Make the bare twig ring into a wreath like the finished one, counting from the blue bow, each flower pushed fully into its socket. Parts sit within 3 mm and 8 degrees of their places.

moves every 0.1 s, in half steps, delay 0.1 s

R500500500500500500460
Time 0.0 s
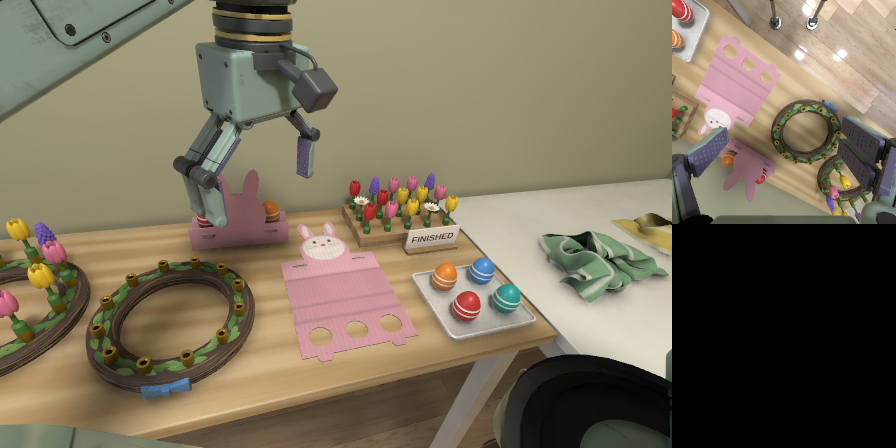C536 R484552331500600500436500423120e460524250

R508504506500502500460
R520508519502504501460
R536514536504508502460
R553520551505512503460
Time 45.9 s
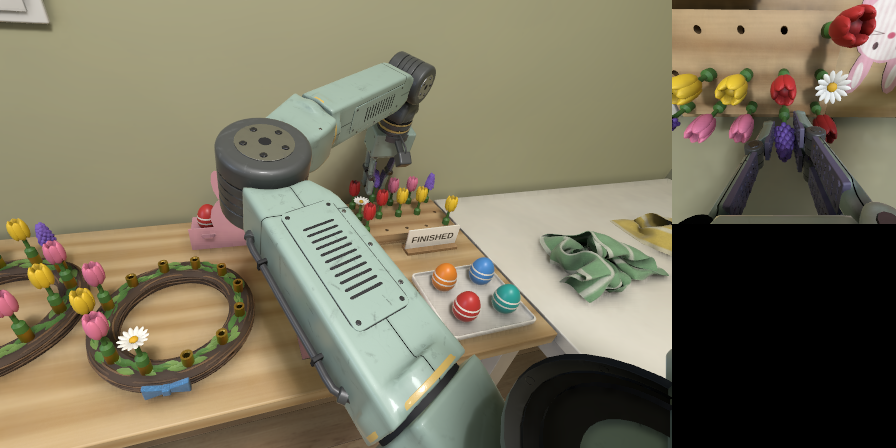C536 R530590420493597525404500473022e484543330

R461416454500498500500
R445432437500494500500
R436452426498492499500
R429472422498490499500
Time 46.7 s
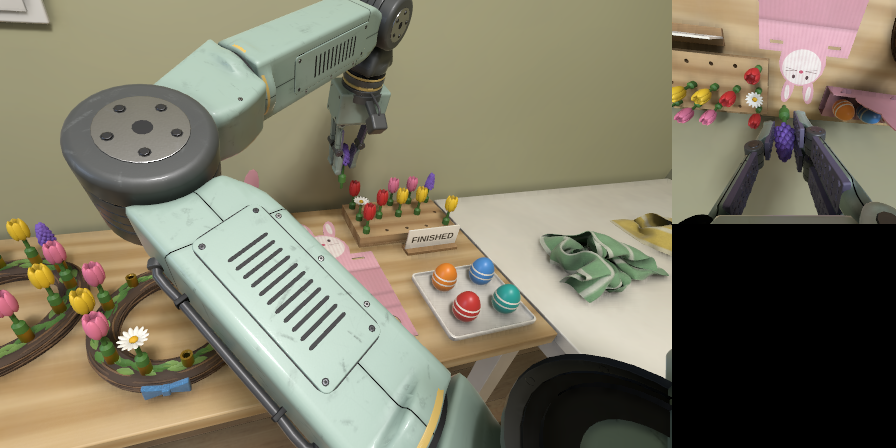C536 R505570393490596524408500461022e464535302

R411502424497474501500
R411500428498472499500
R408500429500470500500e469510420
R405502435498470499500
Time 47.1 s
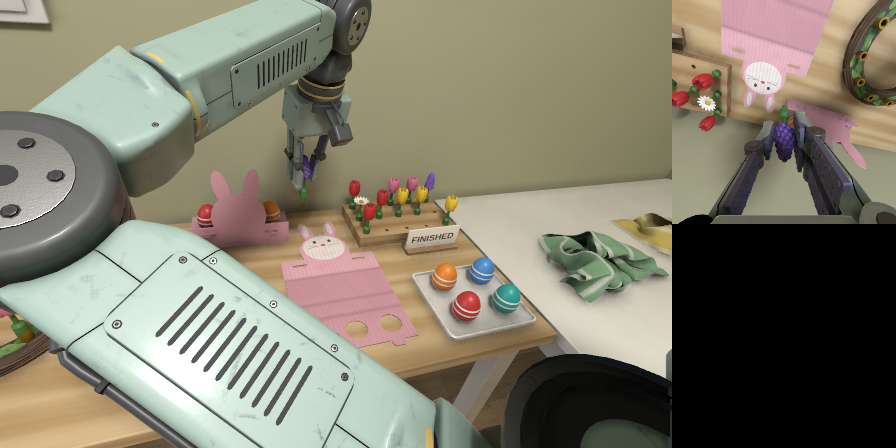C536 R487570378486596522417501444022e456536284

R403504438498470499500
R403506443497472501500
R402506445499472502500
R398508449499472502500
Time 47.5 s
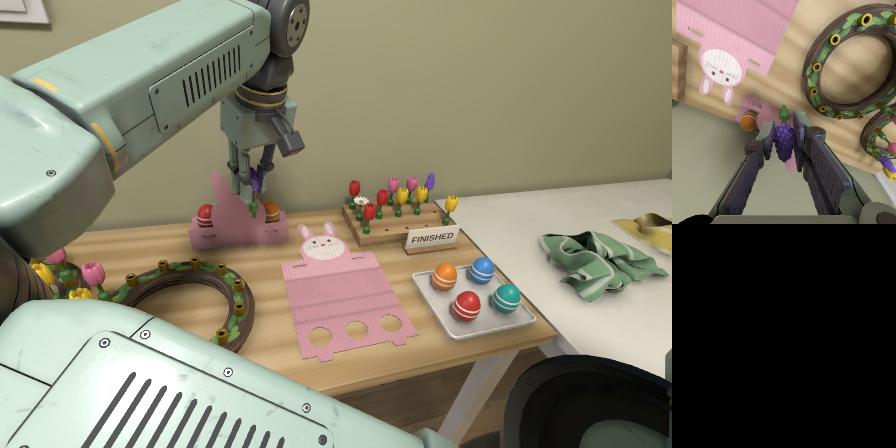C536 R467571365482597518430500429022e453538269

R396512453500474500500
R398516458500478500500
R396520462500480500500
R398526467499484502500
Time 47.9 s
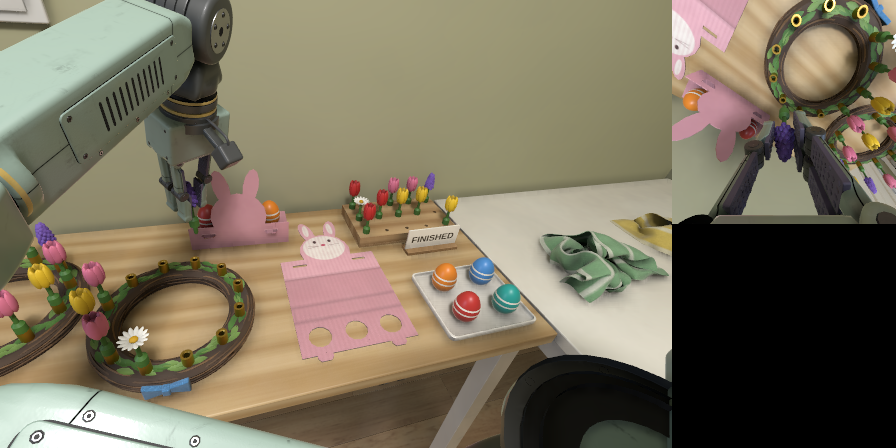C536 R446574355479597515444501417022e451541259

R406534473499490502500
R420544480499494502500
R442548487
R467544495
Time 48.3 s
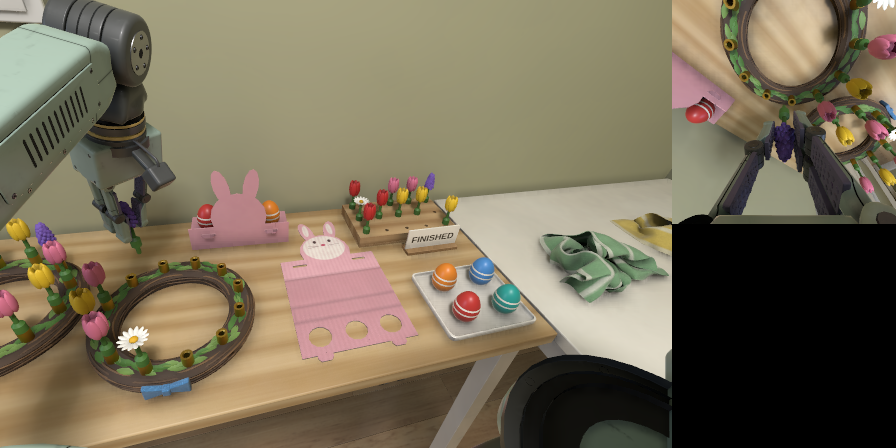C536 R428581350478597513450500414022e450546255

R486534497
R496518498
hold
R502500501
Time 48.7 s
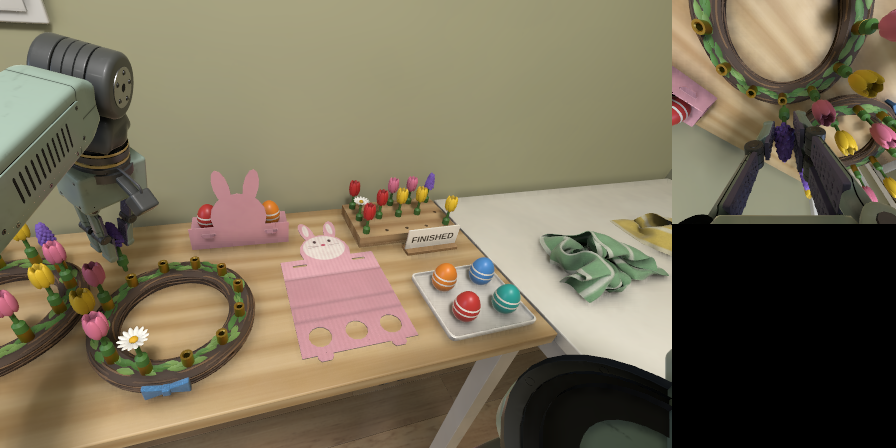C536 R425587349477597513450500414022e449548254

hold
hold
R500508500
R499516502
R499522502
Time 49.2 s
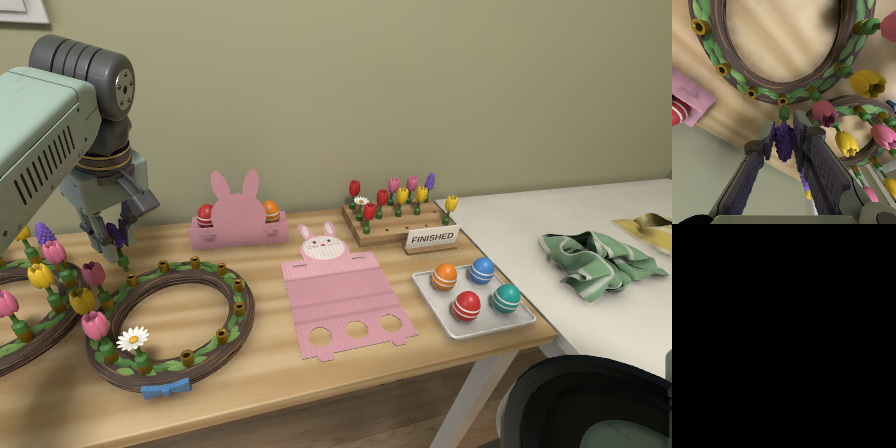C536 R425588349477597513450500414022e449549254

R500524500
R500524500
R500522500
R500518500
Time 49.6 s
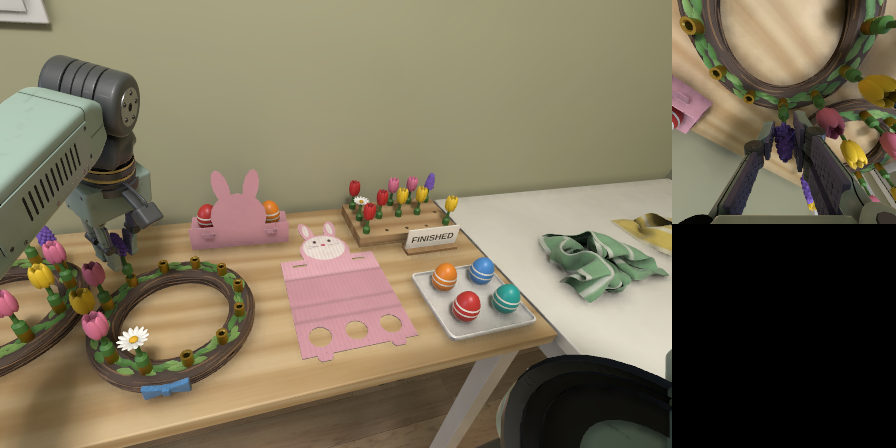C536 R425593350477597513450500414022e449551254

R500512500
R500506500
R500506500
hold
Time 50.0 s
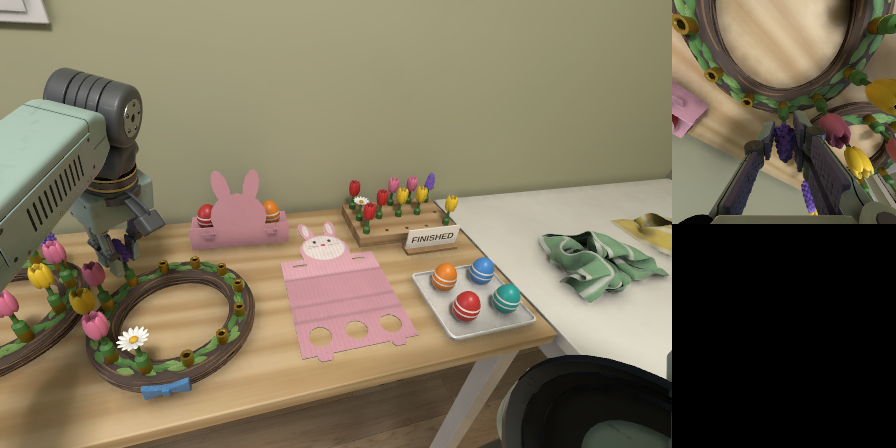C536 R425595350477596513450500414022e449552253

hold
R500504500501500498509
R500502500
hold
R500496500
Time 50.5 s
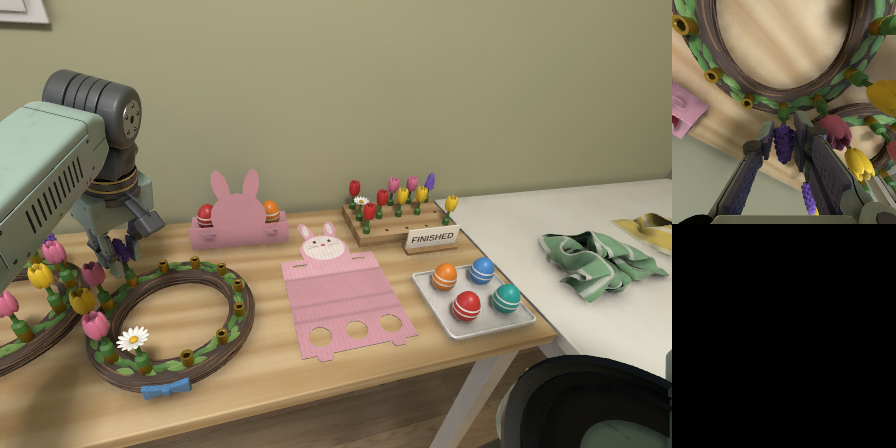C536 R425595350478597513450501414031e449552253

R500494500
R500490500
R500472500
R502452501500500500504
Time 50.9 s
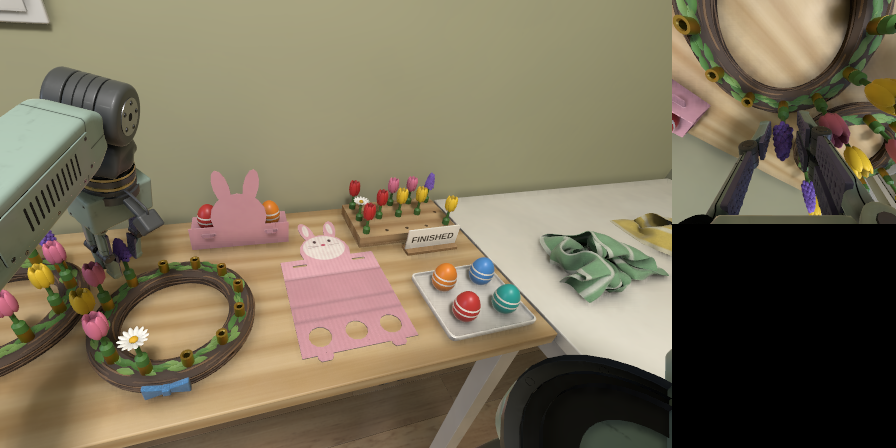C536 R425594350478597513450501414031e449551253

R507428504
R521418508e508462520
R555436521499502502500e507468526
R588462535499504502500
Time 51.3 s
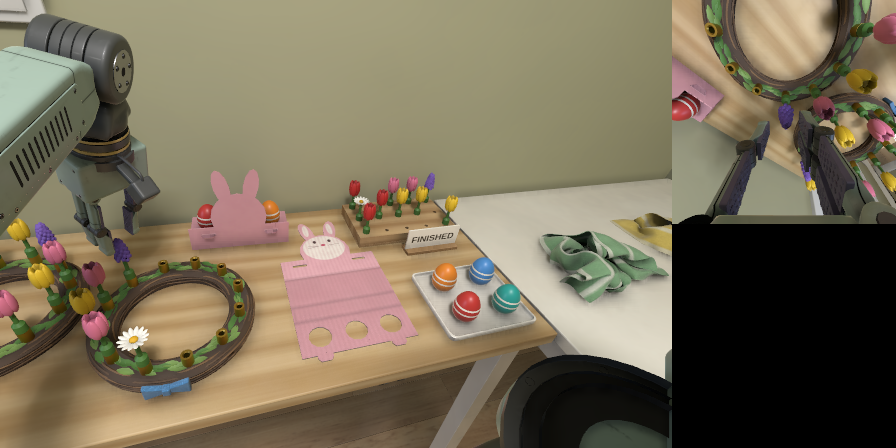C536 R428579351478597514450501414035e450544257

R606482542498508499500
R606490542498510499500
R610494544500512500500
R610496544501514498500
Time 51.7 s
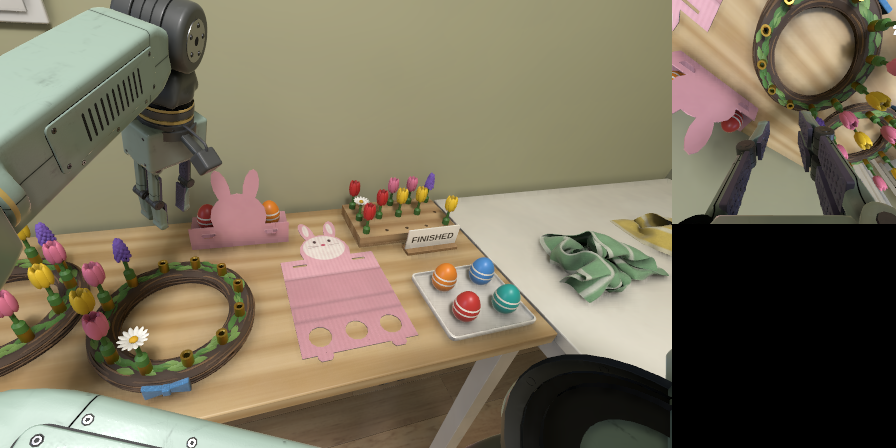C536 R449575359478597514445499417035e452540265

R611496542501518498500
R609496541501520498500
R606498542500522500500
R606498542500522500500
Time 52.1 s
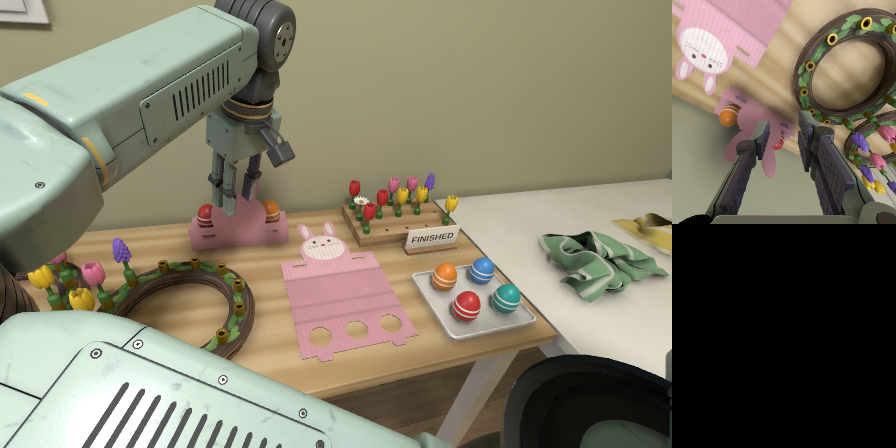C536 R472574368480597517435500424035e454537277

R610500544501524498500
R606500542501524498500
R606502542500524500500
R608500543500524500500
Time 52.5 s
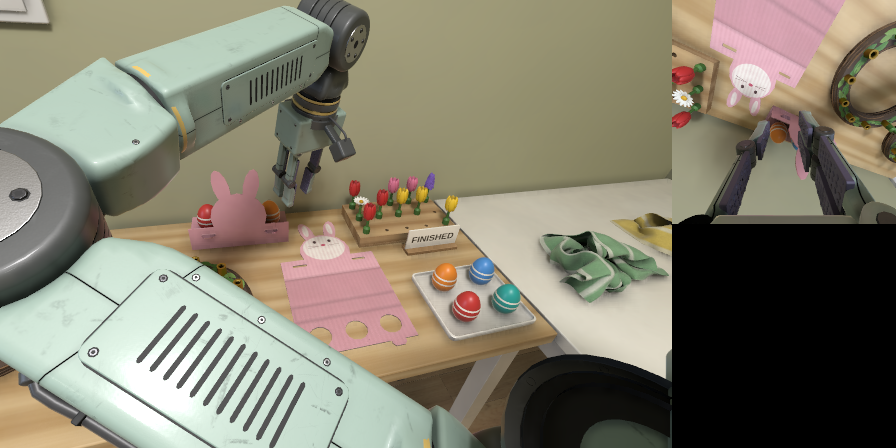C536 R494574377483596520423500437035e459534292

R611500542501526498500
R609502541501524498500
R606504542500522500500
R606502542500522500500
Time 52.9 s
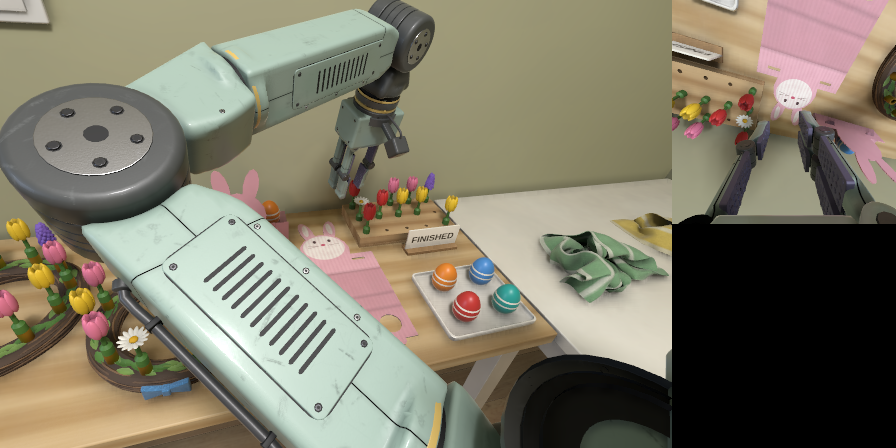C536 R518575386487597523413500451035e469533307

R606502542501522498500
R606504542501520498500
R608508543501516498500e567508572
R611508542500514500500
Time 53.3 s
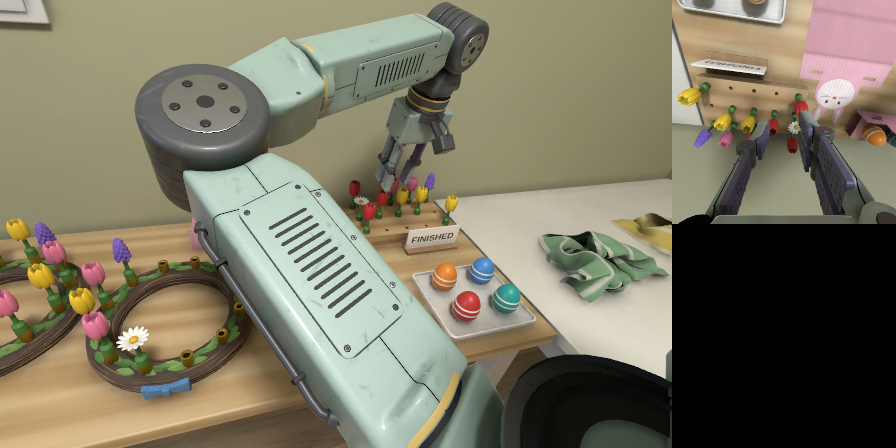C536 R540575395491597524407500464035e482533322

R607510540500512500500
R601512539503510499500
R588518535503506499500
R572520529503504499500
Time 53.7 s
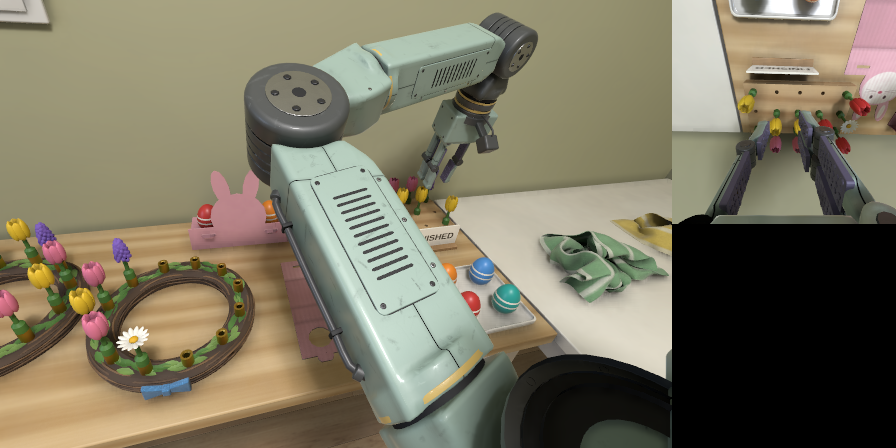C536 R564578404493597524404500472035e498534334

R548522520
R526520511
R511514505
R504504502
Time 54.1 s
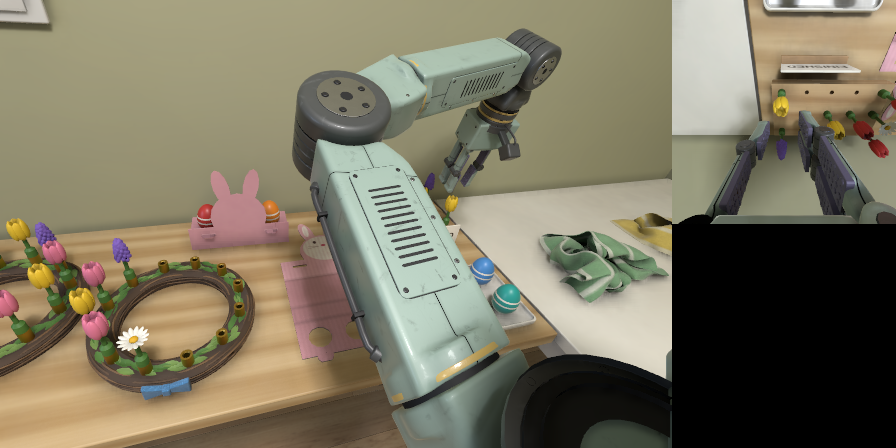C536 R571582407493597525404500473035e504536338

hold
hold
R500512500
R500524500
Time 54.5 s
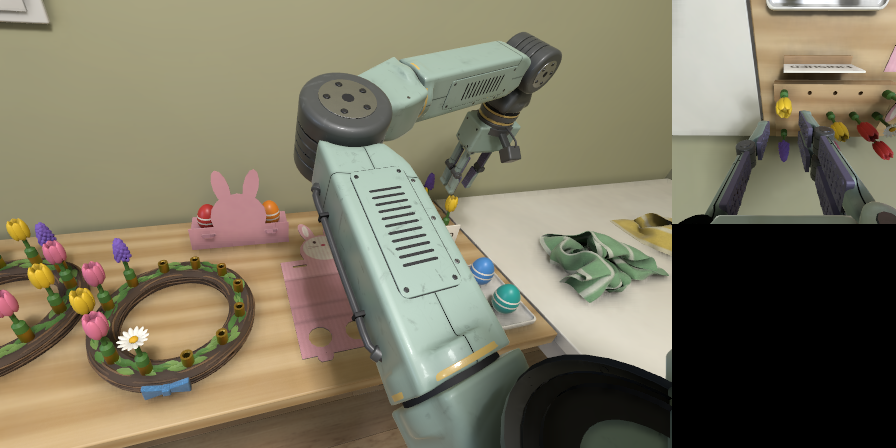C536 R571582407493596525404500473035e503536338

R498540499
R498548499
R500550500
R500544500
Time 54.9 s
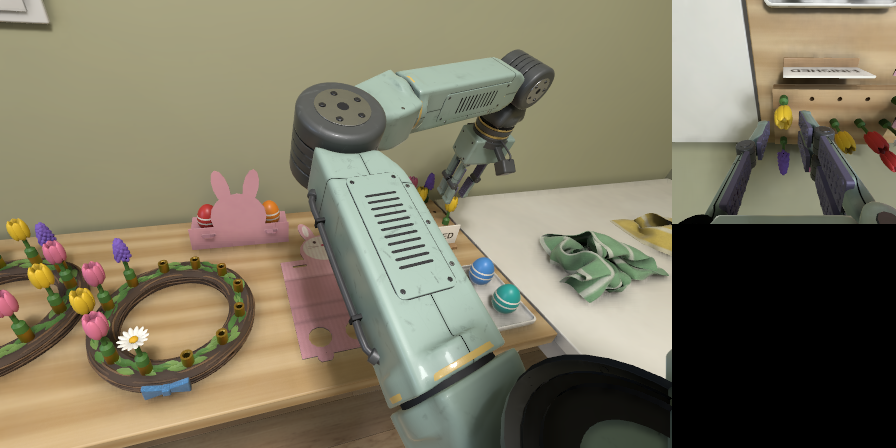C536 R571591407493597525404500473035e502540339

R500532500
R500520500500500500486
R500510500
R500504500
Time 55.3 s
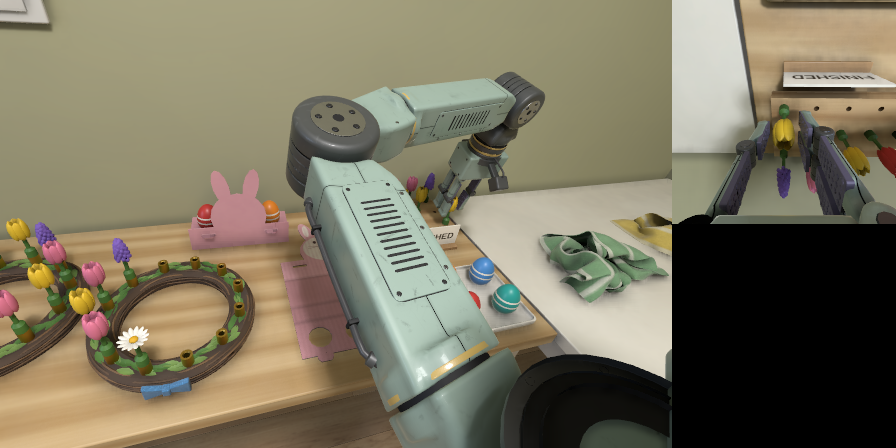C536 R571597407493596525404500473030e501543340

R500502500
hold
hold
R500500500500500500496
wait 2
R500486500
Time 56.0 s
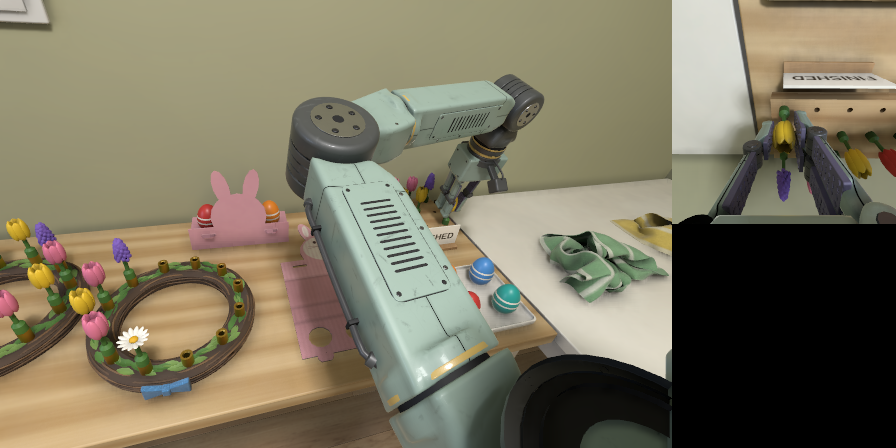C536 R571597407493596525404500473024e501543340

R498466499
R491442496
R479428492
R453426481498498499500
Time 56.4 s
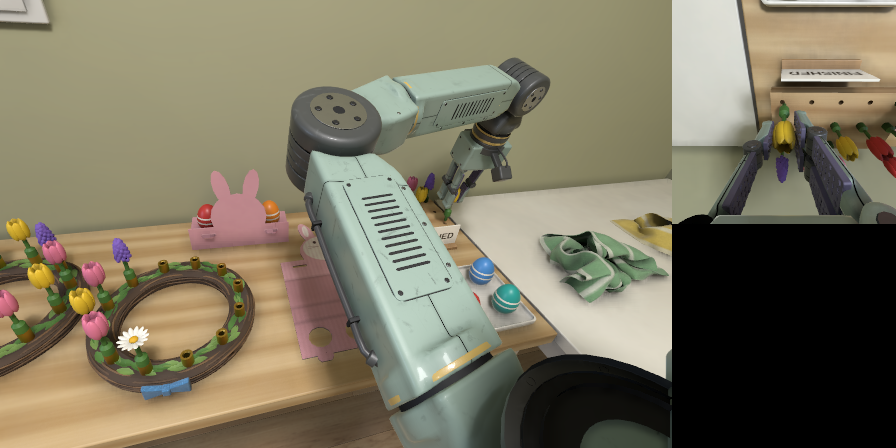C536 R569587406493596526404500473024e501538337

R428436469
R409452463500494500500
R402464460500492500500
R402476460497490501500
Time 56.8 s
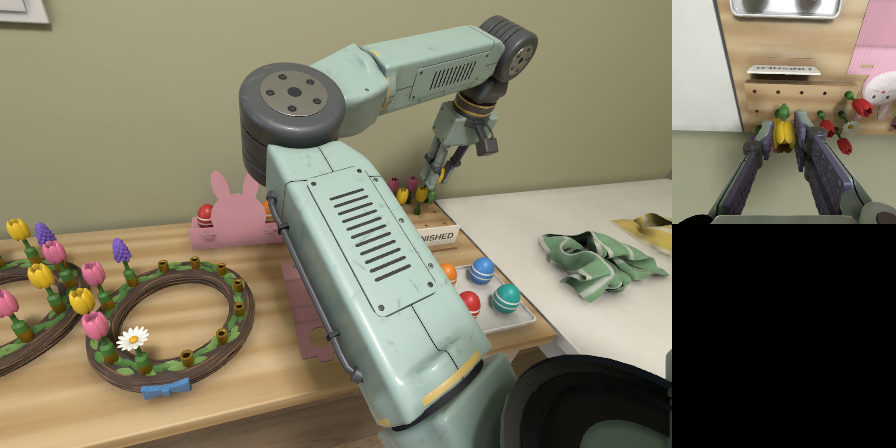C536 R552576399493596525405501469024e487533327

R397484460497488501500
R397488460499486502500
R396490462500486500500e437508437
R394494461500484500500
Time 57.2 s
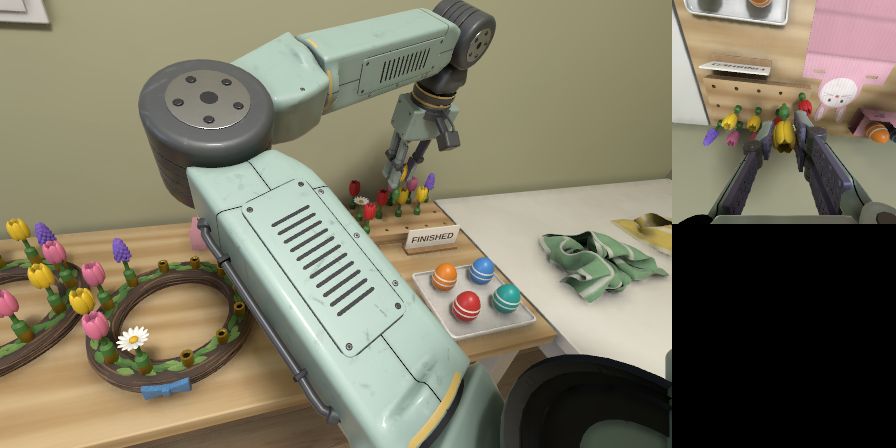C536 R531573391490596525408501461024e473532313

R394498461497482501500
R396498462497480501500
R395498463499480502500
R395500463500480500500
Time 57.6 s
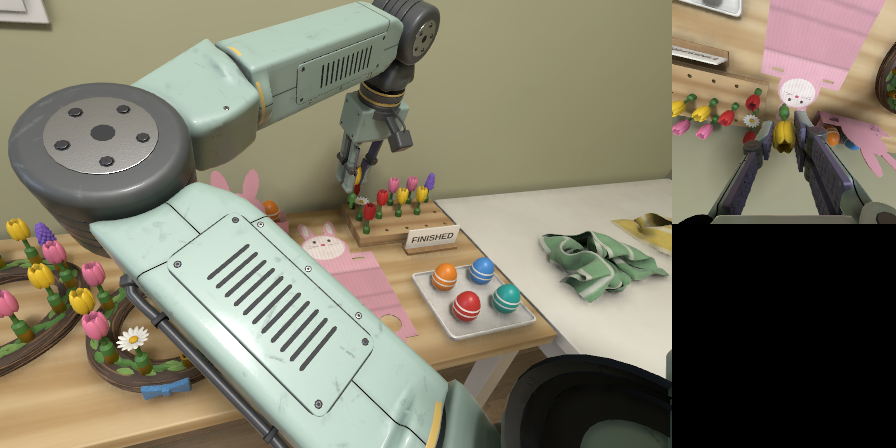C536 R509572382487597522414500449024e463534299

R394502462500480500500
R394502465500482500500
R396504466499482502500
R396504466499482502500
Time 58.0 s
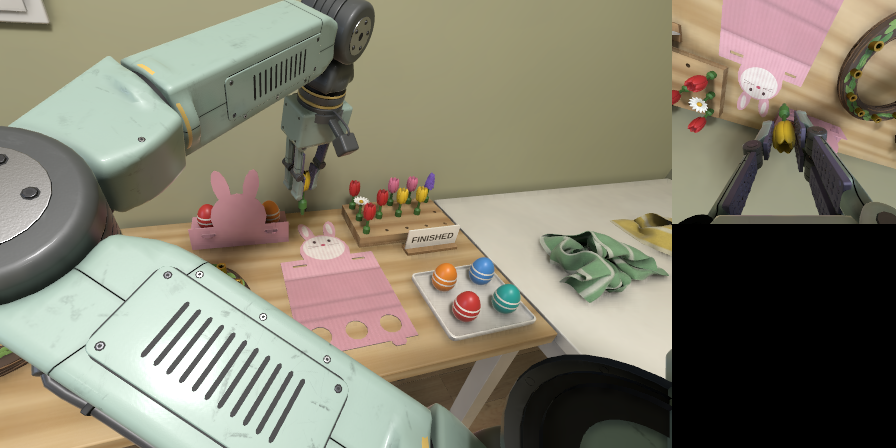C536 R487573375484597521422501438024e456536284

R393506464499482502500
R394508467500484500500
R395510468500484500500
R395512468499486502500
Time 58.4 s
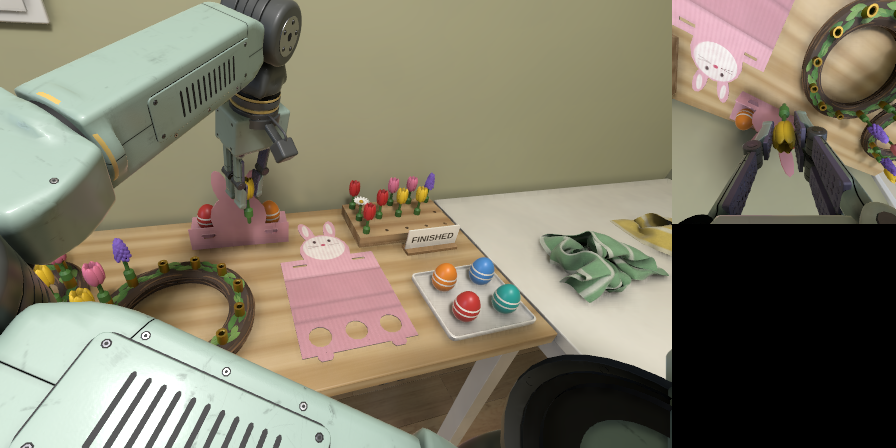C536 R464574368482597519430501429024e452540272

R397516469499488502500
R398520471499492502500
R402526473500494500500
R418532477500496500500
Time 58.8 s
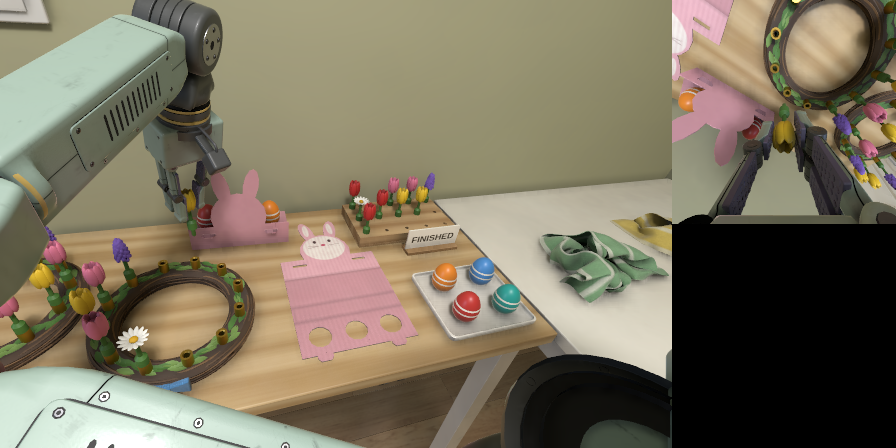C536 R443578361481597517435500424024e450544264

R439536483
R462536490
R480530495
R495518497
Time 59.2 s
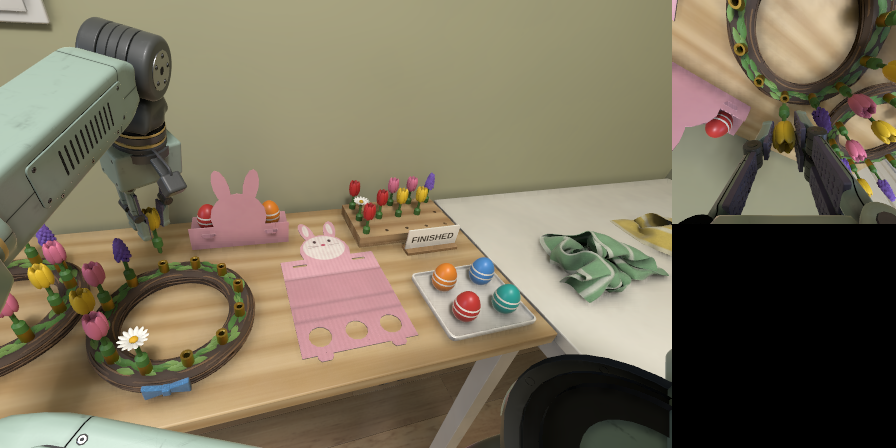C536 R434586359481597517435500424024e449548261

hold
R500500500
hold
hold
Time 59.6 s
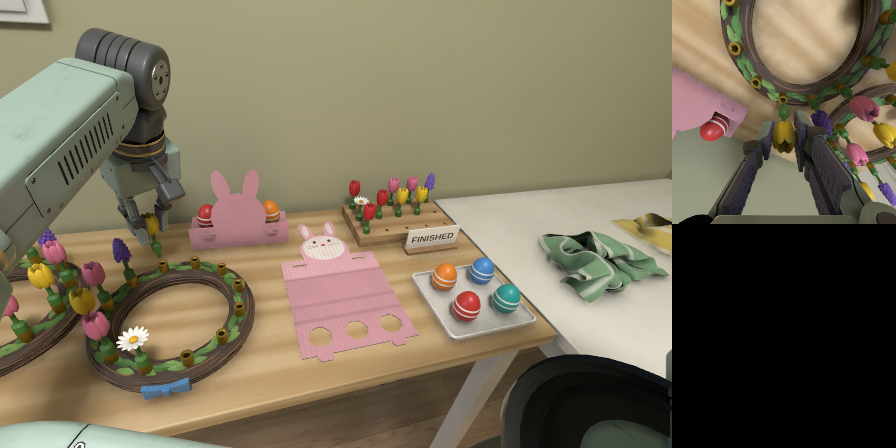C536 R433586359480597517435500424024e449549261

R502506501
R502516501
R502522501
R500526500
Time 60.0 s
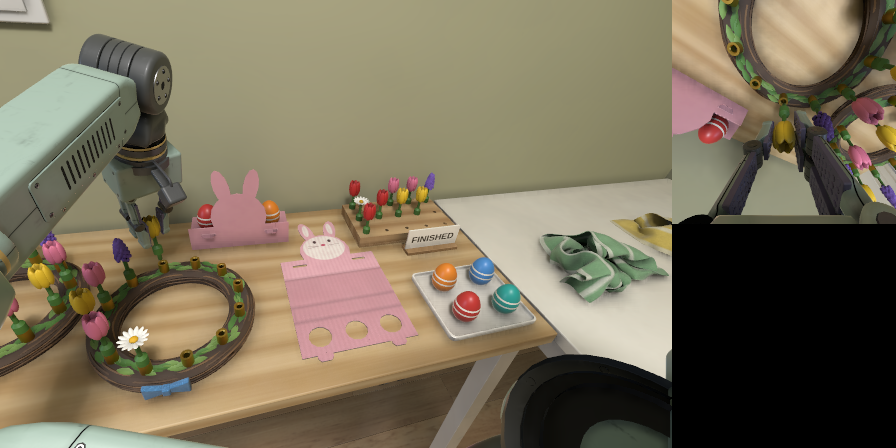C536 R434589359480597517435500424024e449550260

R500524500
R500522500
R498518499
R498512499
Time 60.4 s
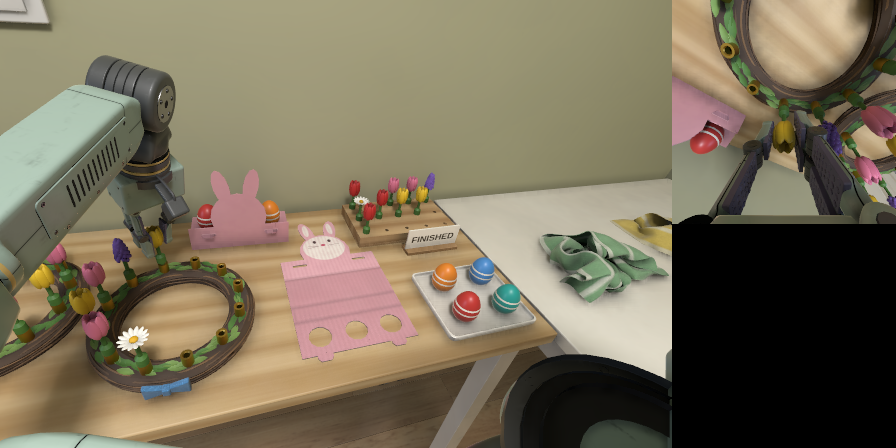C536 R434594359481597517435500424024e448552260

hold
R500506500
hold
hold
R498504499500500500510
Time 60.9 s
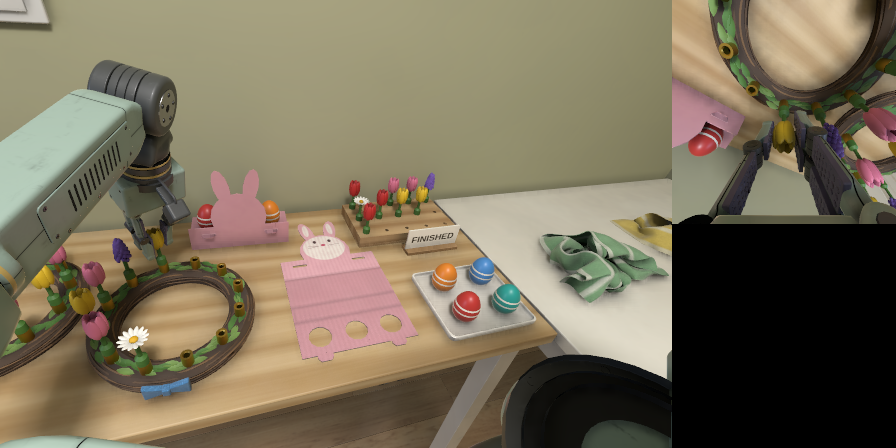C536 R434594359480597517435500424024e448552260

R498502499500500500509
R498500499
R500496500
R500494500
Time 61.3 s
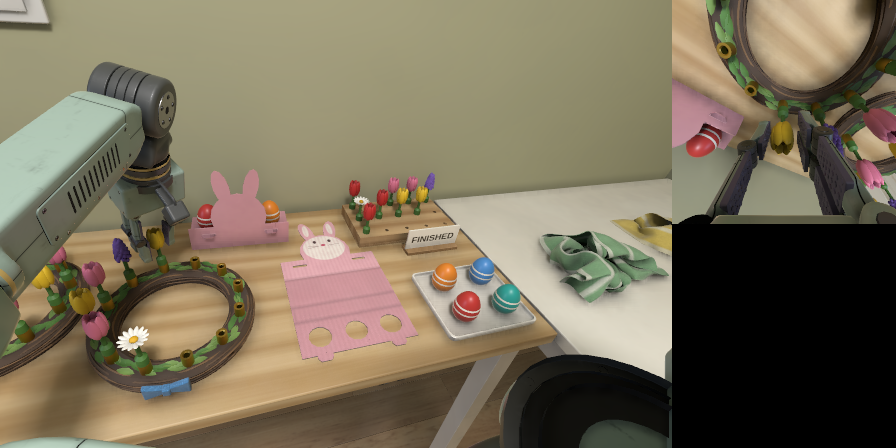C536 R434594359480597517435500424033e448552260

R500490500
R500474500
R502456501e503486508
R513434502500500500503
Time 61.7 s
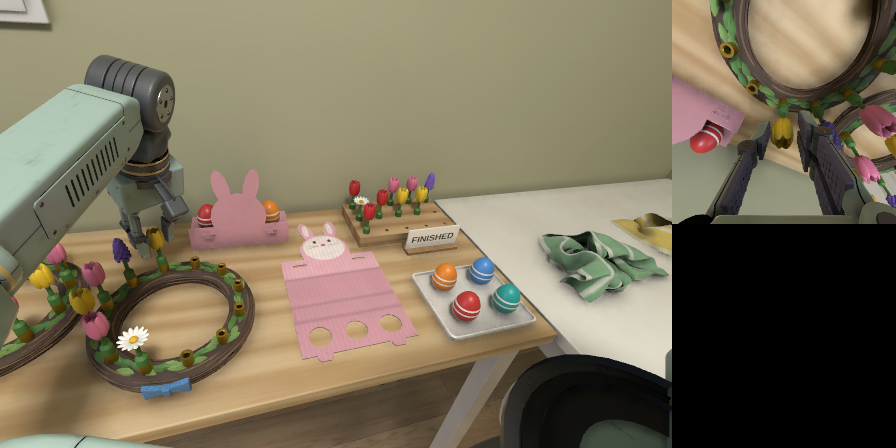C536 R434589359480597517435500424033e449550260

R526420506
R554426513500502500500
R581444521498504499500
R599466525498508499500
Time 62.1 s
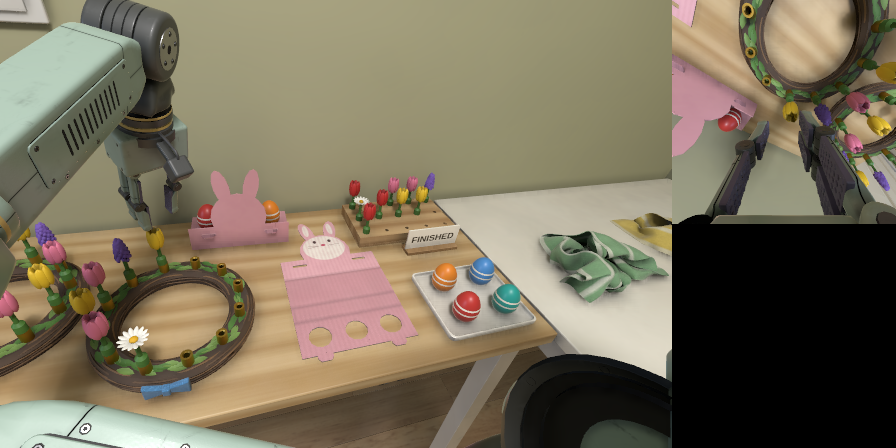C536 R441575360480597517435500424036e451542264

R604478529500510500500
R603490531500514500500
R604496534500516500500
R605500537500520500500
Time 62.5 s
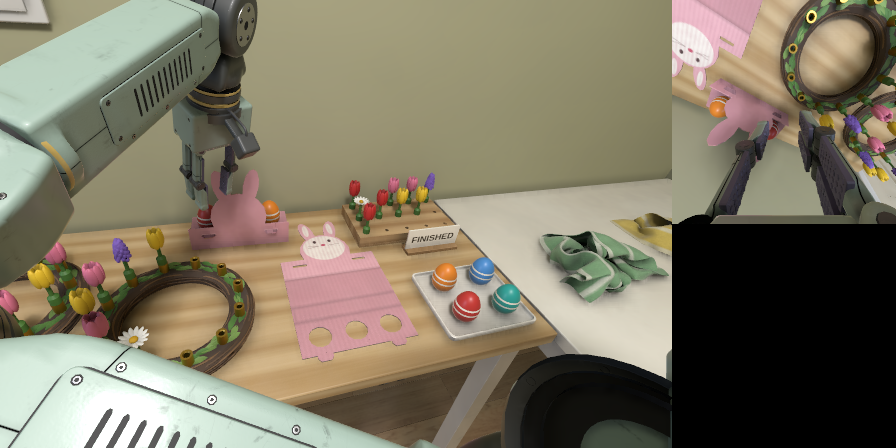C536 R466571368482597519428500431036e453538273

R605500541501522498500
R602500542501522498500
R601500544500522500500
R600502546500522500500
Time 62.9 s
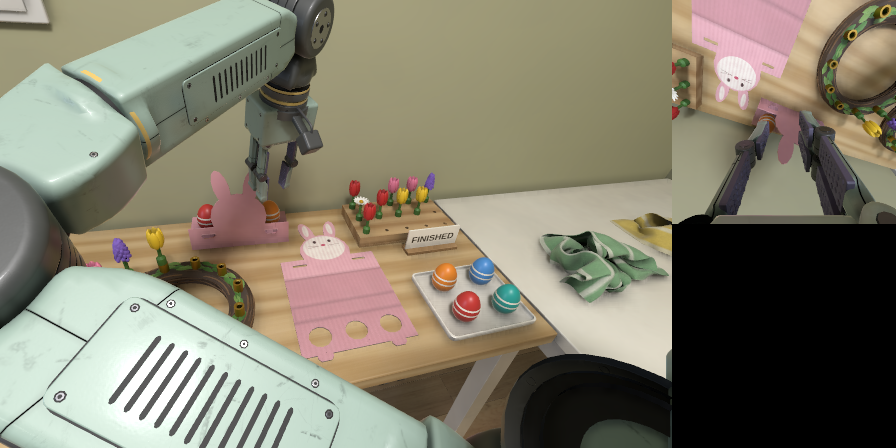C536 R485571375485597521419500442036e457536286

R601502548501524498500
R598504551501522498500
R596504555500522500500
R595504556500520500500
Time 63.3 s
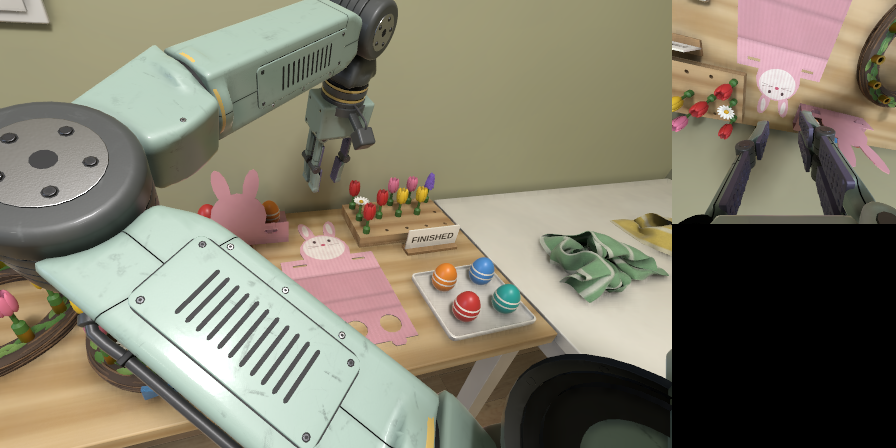C536 R508572387489597523410500457036e464534301

R595506556501518498500
R592508557501516498500
R591512559500514500500
R589516563502512501500
